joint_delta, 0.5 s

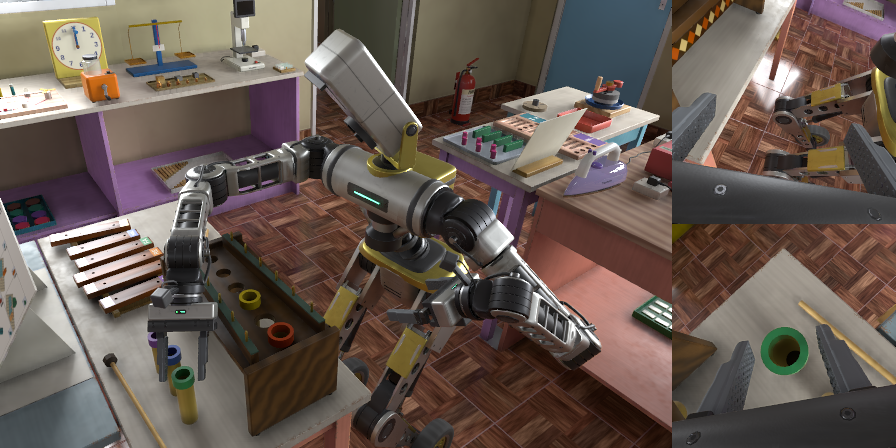R joints 90 14 -85 66 -95 56 5, 623 34 878, 42 46 -78, 74 -67 0, 54. L joints -9 57 41 131 -47 97 -42, 245 239 948, -1 -85 -52, -100 -1 3, 110. Torso joints 265. Base. Camera 921 652 1599, -62 -57 -53, -69 72 4

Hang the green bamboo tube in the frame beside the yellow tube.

R502500501500501502500446 B500500500
